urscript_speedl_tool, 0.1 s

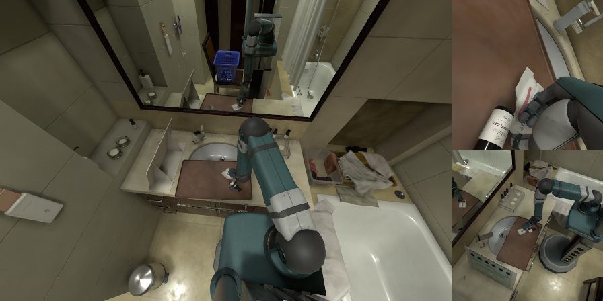R 63 952 430, 22 98 -3, -53 14 84, 20, tips 16 28 124, 21 61 124, 4 66 125. Base. Head 8 55. Camera 1755, 0 82 57, 100 0 0

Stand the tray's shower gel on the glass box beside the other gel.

speedl(in_tool([-0.012, 0.037, -0.001, 0.01, 0.00, 0.05]), a=5)
rq_move(195)
set_thumb([0.000, 0.000, 0.000])
set_index([0.000, 0.000, 0.000])
set_middle([0.000, 0.000, 0.000])
set_base([0.000, 0.000, 0.00])
set_head([0.00, 0.00])
